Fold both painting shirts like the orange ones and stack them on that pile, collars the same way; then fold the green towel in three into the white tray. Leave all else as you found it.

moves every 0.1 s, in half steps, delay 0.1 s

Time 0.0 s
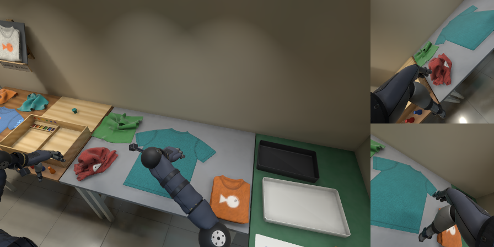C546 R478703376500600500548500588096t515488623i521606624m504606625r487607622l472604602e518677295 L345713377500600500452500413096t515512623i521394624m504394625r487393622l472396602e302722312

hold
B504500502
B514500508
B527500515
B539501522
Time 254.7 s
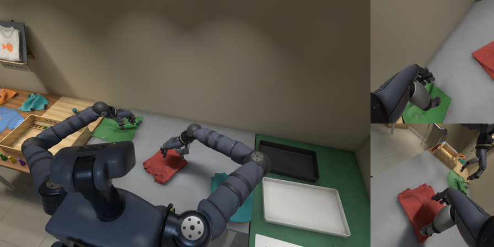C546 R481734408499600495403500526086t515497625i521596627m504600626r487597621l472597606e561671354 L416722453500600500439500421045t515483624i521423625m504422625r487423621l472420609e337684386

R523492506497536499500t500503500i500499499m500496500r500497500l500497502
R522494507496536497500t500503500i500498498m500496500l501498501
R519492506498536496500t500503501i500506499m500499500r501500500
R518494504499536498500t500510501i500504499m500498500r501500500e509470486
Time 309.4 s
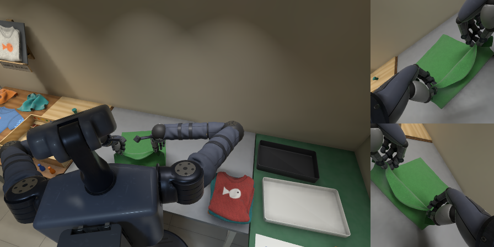C546 R457733419501598482468518593000t518542623i522559627m504554625r487549622l472552609e545671394 L412733415503598482484482403001t517457622i521441626m504442625r487448622l472445609e329674372

R495518537486500499500 L499520537486500499500e516496517
R494522535487500500500 L496522536486500499500i499513495l500501500e518496517
R495524534487500500500 L498524535486500499500m501506498
R495528534487500500500 L500526534487500498500
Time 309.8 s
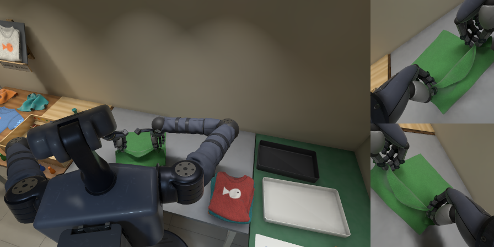C546 R456737427501596471468528591000t518542623i522559627m504554625r487549622l472552609e541671397 L411738423503596471483472406001t517458622i520441626m504442625r487448622l472446609e333673376

R496530531487500498500 L500530530488500499500
R496530527488500499500 L496530527488500499500r500501500
R498530522491500500500 L498530522491500500500
R499530519493500499500 L499530519493500499500
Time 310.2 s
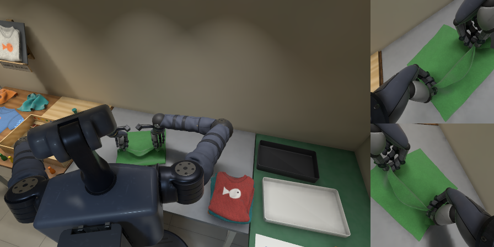C546 R455744433502592461468537587000t518542623i522558627m504554625r487549622l472552609e535673399 L410744429504592461483463409001t517458622i520441626m504442625r487448622l472446609e338675379

R497530515495500498500 L499530516495500498500
R498530513496502500500 L499528514496500500500
R499526512496500500500 L498526513496500500500
R500522509497500499500 L497522508
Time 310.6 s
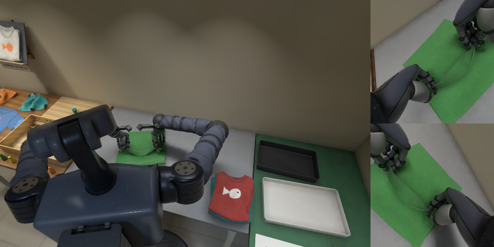C546 R454750436502590457469542585000t518542623i522558627m504553625r487549622l472552609e531677400 L410751433504590457482458411001t517458622i520441625m504443625r487449622l472446609e342679381

R500514504 L500514504
hold
hold
hold
Rt499516493i498487495m500497498r500502500l500501501 L500500500498500501500t500488495i500511496m500504498r500498500l500498500
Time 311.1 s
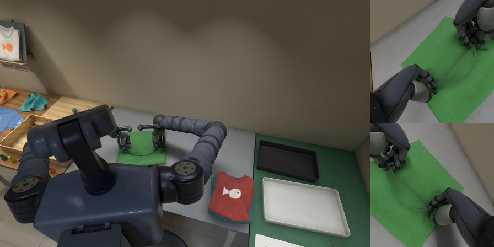C546 R454753437503590456469542585000t518542623i522558627m504553625r487549622l472552609e530678400 L410753433505590457482458411001t517458622i520441625m504443625r487449622l472446609e344680381

Rt498502498i499496498m500505500r500508500l498508501 Lt499500499i501502498m500497499r500491500l499493500
Rt497487501i499507499m500514501r500520501l500517501 L500498500t499513502i501492500m500490500r500487500l499486500
Rt498482501i500511499m500514500r500516500l500515500 Lt498518502i500489500m500488500r500485500l500487500
Rt498482501i500512499m500511500r500509499 Lt499518502i500489501l500490500
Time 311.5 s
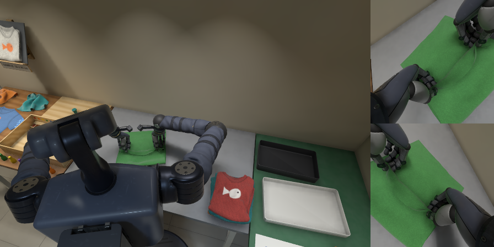C546 R454753437503590456469542585005t516539623i521559626m504559625r487558622l471560610e530678400 L410753433504590456483457411007t516461623i521440625m504439625r487441622l472439609e344680381

Rt500491500i500507500r500505499l501506499 Lt500509500i500495500r500494500l501494500
Rt500498500i500502500 Lt500502500r500497500
hold
Ri500499500 Ll500499500
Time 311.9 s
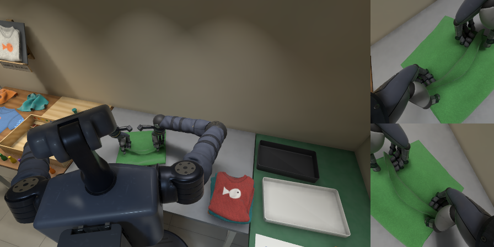C546 R454753437503590456469542585032t515523624i521571625m504570625r487569621l472571609e530678400 L410753433504590456483457411032t515477624i521430625m504430625r487430622l472429609e344680381

hold
hold
R500500504510500502500 L498500505512500501500
R501500511519500501500e512494496 L497502511521500500500
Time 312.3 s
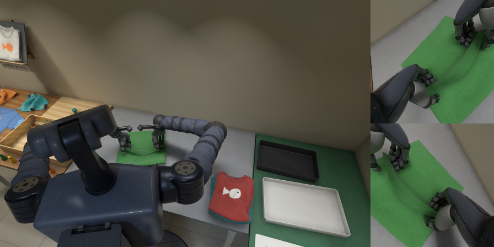C546 R454753437503590456469542585031t515524624i521570625m504570625r487570622l472572609e530678400 L410753433504590456483457411031t515476624i521430625m504430625r487429622l472428609e344680381

R504502516528500501500e515496494 L496502514528500501500
R502502521533500503500e518502491 L496502518533500503500
R502502521530500502500 L495502521530500502500
R501500524526500502500 L494502523526500502500
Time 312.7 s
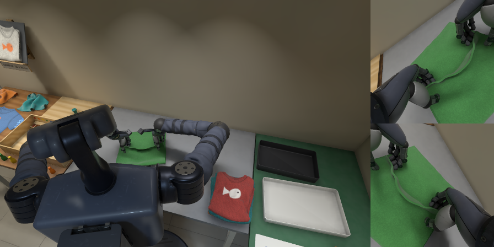C546 R454753442501597475468524592031t515524624i521570625m504570625r487570622l472572609e533678399 L409754437503597475483476404031t515476624i521430625m504430625r487429622l472428609e341681379

R501502524522500502500 L493502526522500502500e495502496
R501502524519500501500 L494502523519500501500e498502496
R501502520516500501500 L495500521516500501500e498506496
R501502515514500501500 L497502515513500500500e498506496
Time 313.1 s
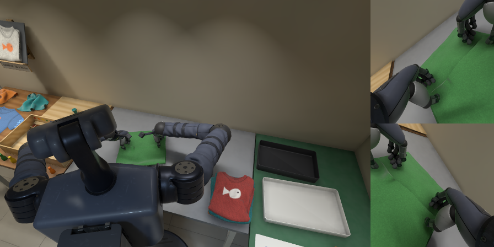C546 R455754448500600492468508594031t515524624i521570625m504570625r487570622l472572609e534680398 L408754444501600492483492402031t515476624i521430625m504430625r487429622l472428609e339682378

R500500509 L497500508e499504498
hold
hold
hold
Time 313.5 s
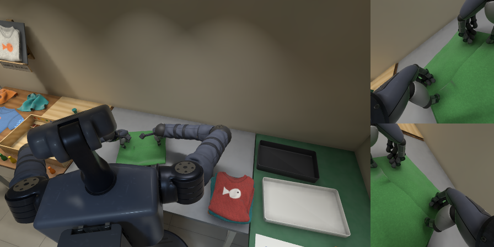C546 R455754450499600498468502595031t515524624i521570625m504570625r487570622l472572609e534681397 L407754446501600498483498401031t515476624i521430625m504430625r487429622l472428609e339683377

R500496500t500499500i500502500m500501500r500502500l500502500 L500498500t500502500i500499500m500499500r500499500l500498500
R502494499t500496500i500504500m500503500r500504500l500504500 L500494500500498500500t500504500i500497500m500497500r500497500l500496500
R502492499m500503500 L501492497i500497500r500497500
R501492497t500496500i500503500m500504500r500503500l500504500 L501492497t500504500i500496500m500496500r500496500l500497500
R500492496499502498500t500497500i500503500m500503500r500503500 L501490497501500502500t500503500i500497500r500497500l500497500
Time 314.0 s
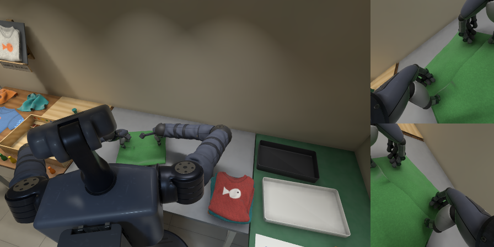C546 R455753450499600498468502595037t515521624i521573625m504573625r487574622l472575609e535680397 L407753446501600498484498401037t515479624i521428625m504427625r487427622l472424609e339682377

R500490496t500496500i500503500m500504500r500504500l500504500 L500490496t500504500i500496500m500496500r500496500l500497500
R499490494t500496500i500504500m500504500r500504500l500504500 L502492495500498500500t500504500i500496500m500496500r500496500l500496500
R499492494r500503500 L501494493
R501494493502500499500t500495500i500505500m500505500r500505500l500504500 L501494493t500505500i500495500m500495500r500495500l500495500
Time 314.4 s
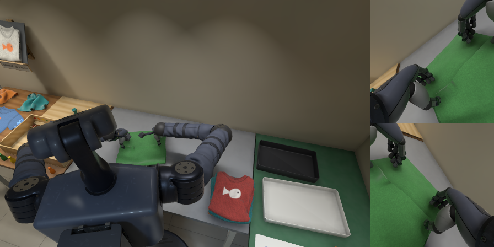C546 R455751449500600498469502595045t515517624i521577625m504577625r487578622l472580609e535680397 L407751445501600498485499401046t515483624i521423625m504423625r487422622l472421609e338682377

R501494493502502499500m500503500r500503500 L501494493499500503500m500497500
R502498490t500494500i500505500m500505500r500505500l501503500 L502496490t500505500i500495500m500495500r500495500l500496500
R501500488t500497500r500503500l501503500 L501500486500498500500l500497500
R501500484t500495500i500505500m500505500r500505500 L500502482t500505500i500496500m500495500r500496500l501498500
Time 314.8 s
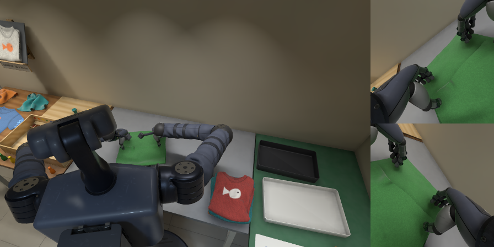C546 R455750447500600499470501595055t515512624i521582625m504582625r487582622l472584609e536680397 L408750443500600498485498401055t515488624i521418625m504418625r487417622l472415609e338681377

R500500479i500503500l500504500 L501500481l500497500
R502502478t500495500i500504500m500504500r500505500l500505499 L502500478t500505500i500495500m500496500r500495500l500496499
R502502478i500503500m500503500l500502500 L502502478m500497500
R501502481t500496500i500504500m500504500r500504500l500503499 L501502481t500504500i500496500m500496500r500495500l500496499
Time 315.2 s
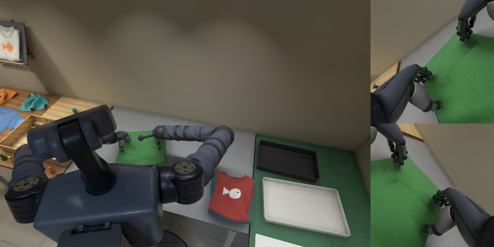C546 R455750443500600499470501595065t515507624i521587625m504587625r487588622l472590609e537680396 L408750439500600498486498401065t515493624i521413625m504413625r487413622l472411609e336682375

R501504486t500497500i500504500m500504500r500503500 L500502487t500504500i500497500m500496500
R501504493l500504499 L501504493l500498499
R501504497 L499506498
R500506500e497494504 L500508500
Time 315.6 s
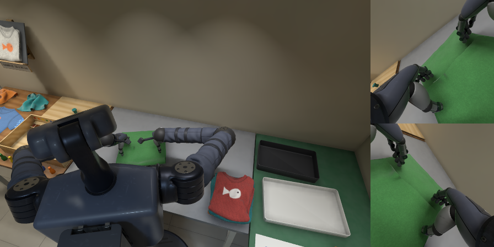C546 R456751440500600499470501595074t515503624i521592625m504592625r487592622l472593608e539681395 L408751436500600498486498401074t515498625i521409625m504408625r487408622l473408608e336683374

R500510500e495498503 L500510500
R498510501 L500510500
R499512498 L500512500
R500512500 L500512500
